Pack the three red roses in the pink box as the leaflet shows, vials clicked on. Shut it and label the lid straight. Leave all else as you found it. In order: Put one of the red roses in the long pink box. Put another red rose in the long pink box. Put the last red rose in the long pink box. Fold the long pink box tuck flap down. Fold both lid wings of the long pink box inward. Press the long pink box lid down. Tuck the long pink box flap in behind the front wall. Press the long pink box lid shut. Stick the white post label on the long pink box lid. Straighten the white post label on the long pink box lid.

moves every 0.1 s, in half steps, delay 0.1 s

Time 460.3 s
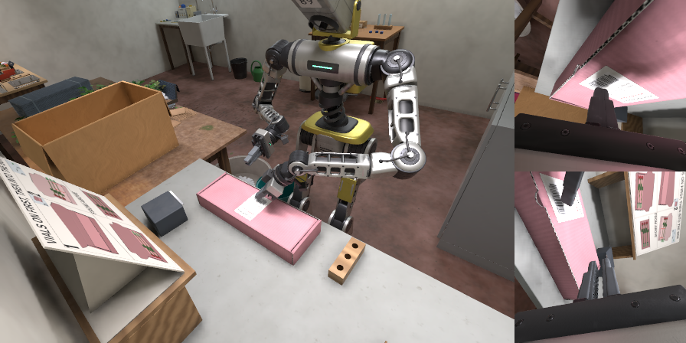C538 R479647451436526427483404480008e497642561 L488664422436574519472500404000e594619398

L500516502
hold
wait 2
R500500500
R498498502500500500540 L500504500
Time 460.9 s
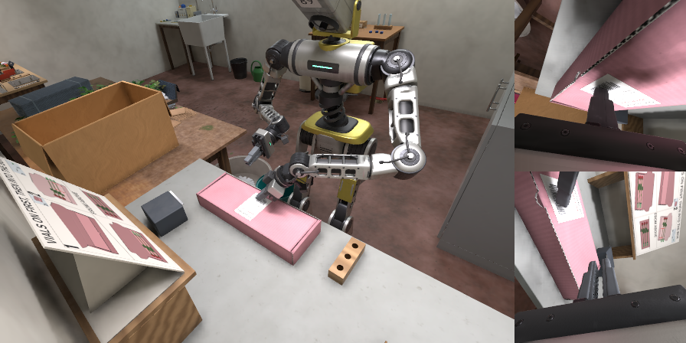C538 R479647451436526427483403480008e498642560 L488665422436574519472500404000e594620399

R494496506500500500540 L500496500
R488490510500500500540 L502482500
R482482518500500500516e503490520 L502464498
R473478523e503486528 L510452494500500500540
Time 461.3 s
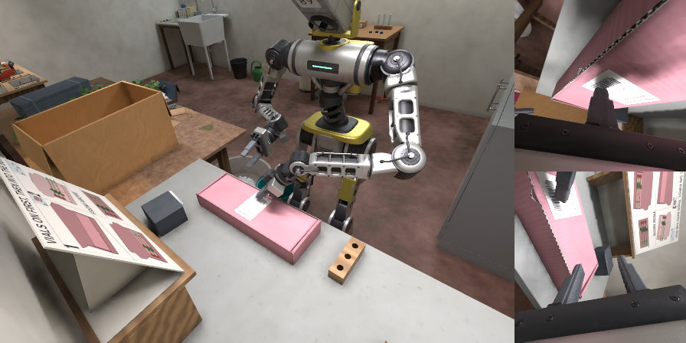C538 R477645453436526427483403480060e497640563 L488661421436575519472500404000e594618397

R469474527e493480530 L522444491500500500540
R469472527e495480530 L538444483500500500540
R473474525e503484528 L555448479500502500520
R479480519e507490520 L563448474
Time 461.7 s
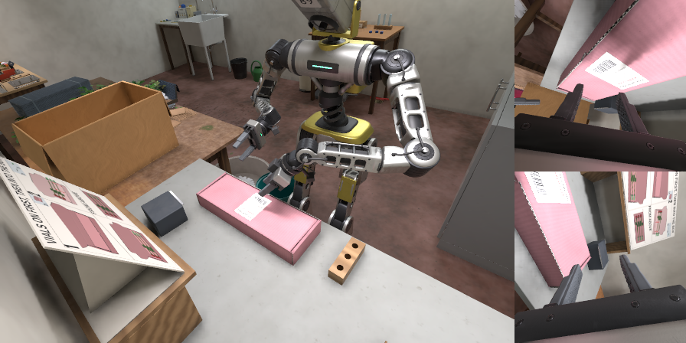C538 R470639459437526427483404480060e496636570 L496648418436574519472500404060e602612393

R486488512e510496512 L569450472
R492494506e508498506 L565454474502500500500
R496498504e504500502 L557462477
L544470483
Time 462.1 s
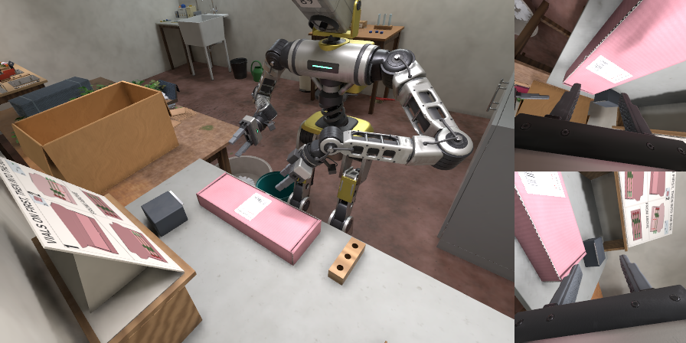C538 R468637461437526427483403480060e498635572 L511638413436574519472500404060e617605391

L528480489
L514490494
hold
hold
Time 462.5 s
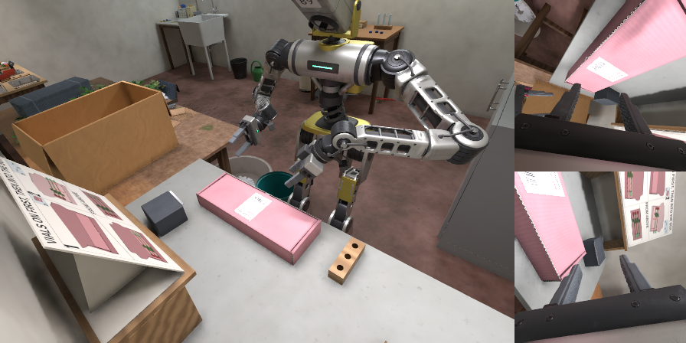C538 R468637461436526427483403480060e498635572 L515635411436574519471500404060e621602391

hold
hold
hold
L500500498
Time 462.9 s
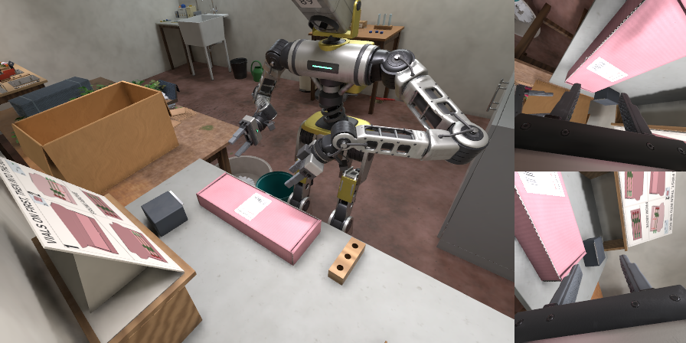C538 R468637461436526427483403480060e498635572 L515635411436574519471500404060e621602391

hold
hold
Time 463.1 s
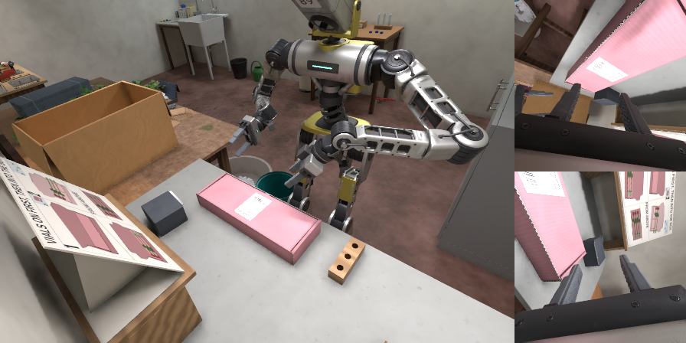C538 R468637461436526427483403480060e498635572 L515635411436574519471500404060e621602391

hold
hold
hold
hold
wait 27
done
